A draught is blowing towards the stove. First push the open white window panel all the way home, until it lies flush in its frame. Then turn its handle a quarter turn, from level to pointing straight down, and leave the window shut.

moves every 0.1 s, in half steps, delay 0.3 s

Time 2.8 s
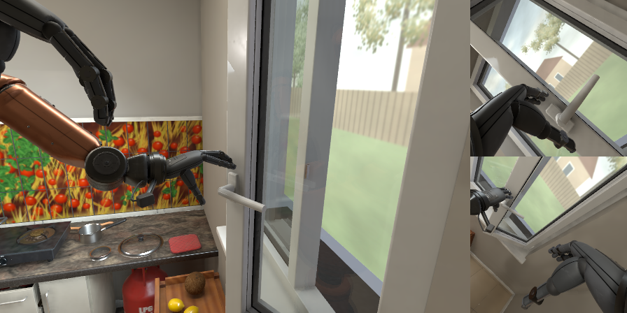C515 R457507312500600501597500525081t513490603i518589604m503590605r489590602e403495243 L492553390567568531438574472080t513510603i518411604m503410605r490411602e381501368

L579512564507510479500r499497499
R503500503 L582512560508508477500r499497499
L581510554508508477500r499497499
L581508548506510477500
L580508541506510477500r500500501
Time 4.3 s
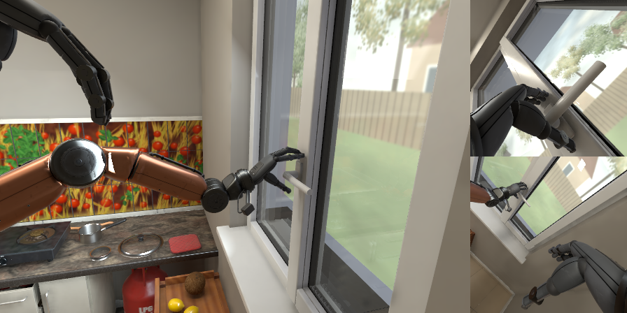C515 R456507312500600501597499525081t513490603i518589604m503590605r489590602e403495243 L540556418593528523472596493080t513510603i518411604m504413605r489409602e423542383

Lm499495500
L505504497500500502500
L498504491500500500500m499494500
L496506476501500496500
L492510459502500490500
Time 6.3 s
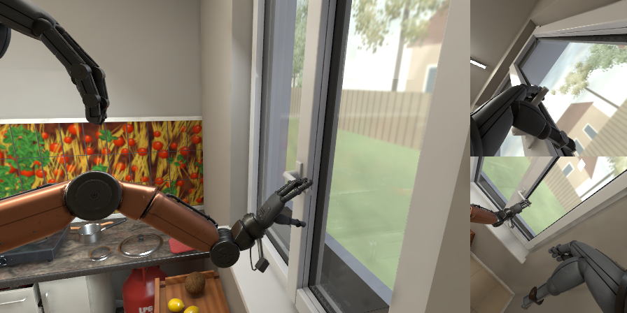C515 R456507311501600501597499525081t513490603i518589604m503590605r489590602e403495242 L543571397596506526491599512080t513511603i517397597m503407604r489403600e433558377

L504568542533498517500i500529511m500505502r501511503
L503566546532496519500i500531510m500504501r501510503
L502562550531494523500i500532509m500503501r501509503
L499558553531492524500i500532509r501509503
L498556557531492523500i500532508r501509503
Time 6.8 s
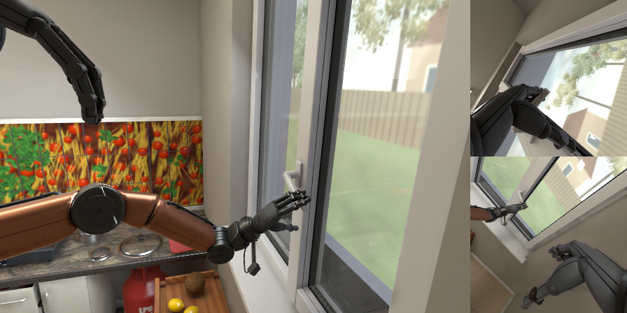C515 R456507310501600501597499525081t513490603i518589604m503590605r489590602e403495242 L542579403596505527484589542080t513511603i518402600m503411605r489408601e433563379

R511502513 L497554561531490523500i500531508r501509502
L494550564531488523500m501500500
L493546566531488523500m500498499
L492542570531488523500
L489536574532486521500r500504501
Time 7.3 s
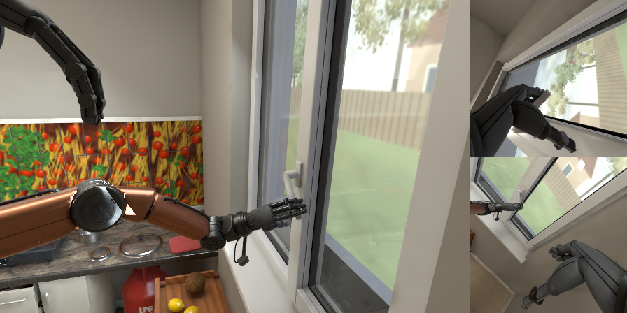C515 R456507310500600501597499525081t513490603i518589604m503590605r489590602e403495243 L539583409594508533472572564080t513510603i518407603m503413606r490412603e432562381

L487532573532486519500m500499500r500503501
L487526575532484519500r500502501
L484522577533484517500
L484516578533484517500r500501501
L483512580533484515500i500527505
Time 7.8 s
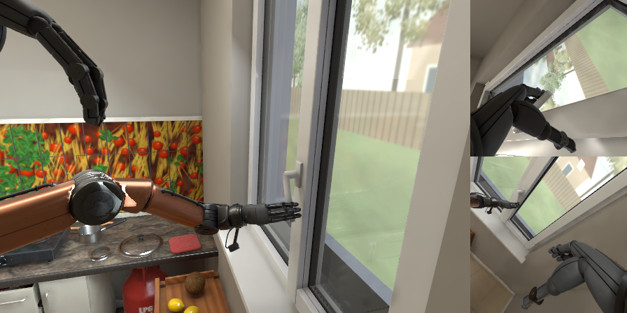C515 R456507310500600501597499525081t513490603i518589604m503590605r489590602e403495242 L536585418591508541460545580080t513510603i518409603m503411605r490413603e430558382

L484506578531484514500r500501500
L485504575528484511500
L486502569524486510500i499527505
L487500565519486507500r499500500
L488500561515486506500r500499500
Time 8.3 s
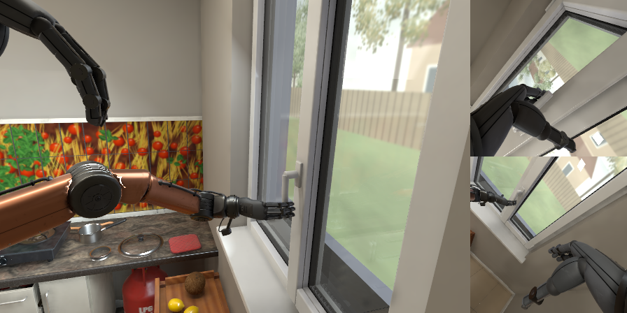C515 R457507310500600501597499525081t513490603i518589604m503590605r489590602e403495243 L532584427587503550450513586080t513510603i519410604m503410605r490412603e429553383

L488502563511488505500i498527505
L490502563i498528505r500499500
Li498529505r500499499
L489506559501488502500
Li497531506
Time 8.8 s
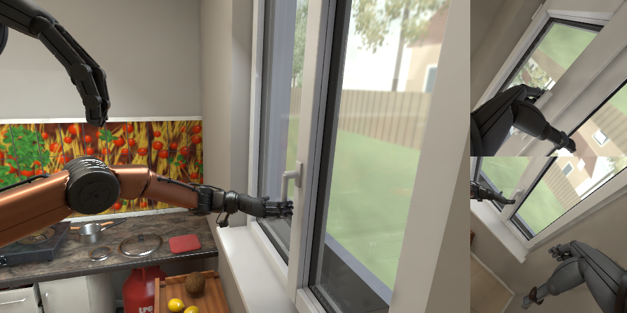C515 R457507309500600501597499525081t513490603i518589604m503590605r489590602e403495242 L532583429586500552448501586080t513511603i519408603m503410605r490411603e428551382

Lr500502501
Li498532507
L493504552r500503501
L496500540i498531507r500503501
L501498527r500504502
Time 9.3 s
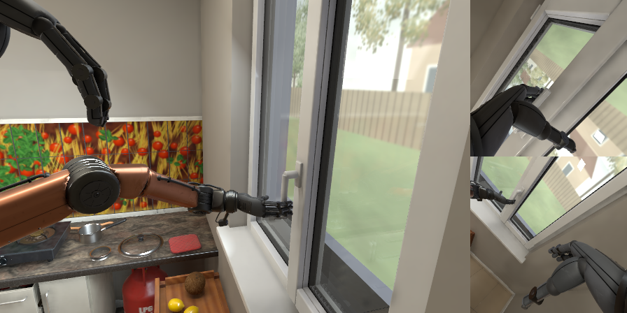C515 R457507309500600501597500525081t513490603i518589604m503590605r489590602e403495243 L531583430585500553447500585080t513511603i518405601m503410605r489408601e428551382

L507492512i498530507
L511488499r500501500
L516486488i498523504r500499499
L505486481
L476490473i499507501
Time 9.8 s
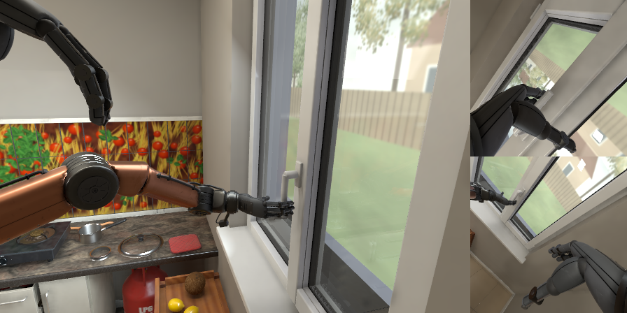C515 R457507311500600501597500525081t513490603i518589604m503590605r489590602e403495243 L532582428584501554446500584080t513511603i518414605m503410605r489411603e428549380

L444492467i499498500
L418494456i500491499
L410496448i501486498
L415498451i501483496
R502500500 L428500461i501485496
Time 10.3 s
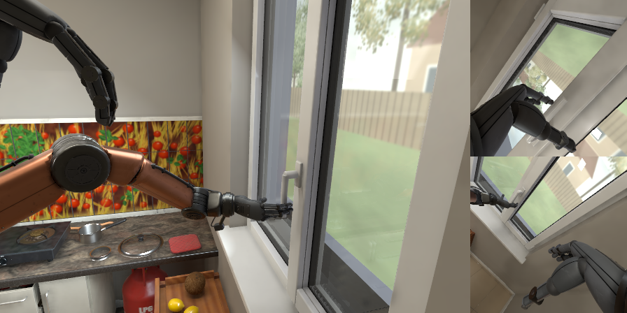C515 R457507312500600501597500525081t513490603i518589604m503590605r489590602e403495242 L526580420583500556444500583077t513510603i516431609m503410605r489410602e426538376

R501500504 L446500478
L466500489
R500500502 L485500494
hold
hold
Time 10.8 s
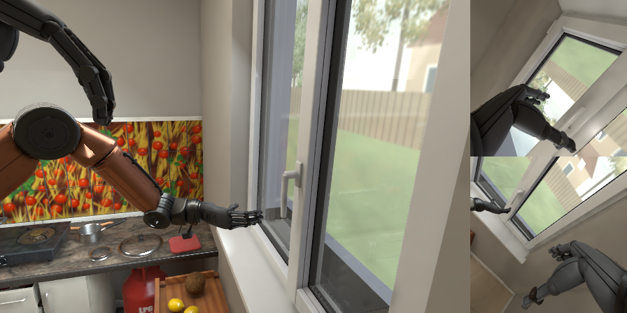C515 R457507312500600501597500525081t513490603i518589604m503590605r489590602e403495243 L507580409583501556444500583080t513510603i517415606m503410605r489410602e415521373

hold
hold
hold
R498498500
hold
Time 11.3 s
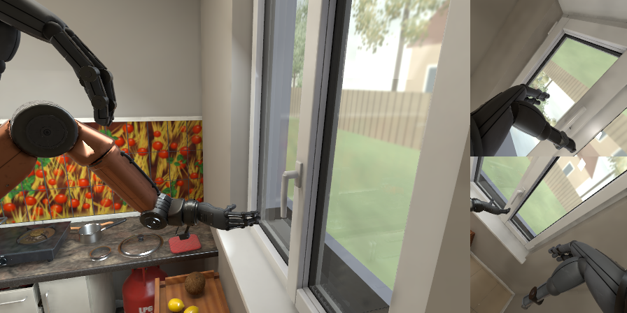C515 R457507312500600501597500525081t513490603i518589604m503590605r489590602e403495243 L507580408583501556444500583080t513510603i517415606m503410605r489410602e415521373

hold
hold
hold
hold
hold
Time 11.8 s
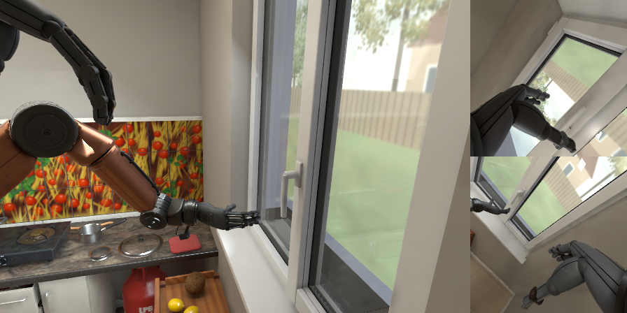C515 R457507312500600501597500525081t513490603i518589604m503590605r489590602e403495243 L506580409583501556444500583080t513510603i517415606m503410605r489410602e415521373

hold
hold
hold
hold
hold
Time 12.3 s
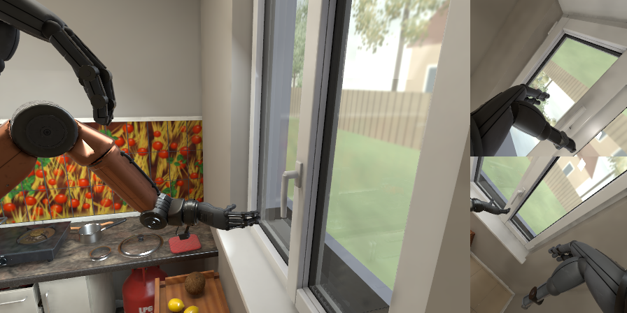C515 R457507312500600501597500525081t513490603i518589604m503590605r489590602e403495243 L507580409583501556444500583080t513510603i517415606m503410605r489410602e415521373

done
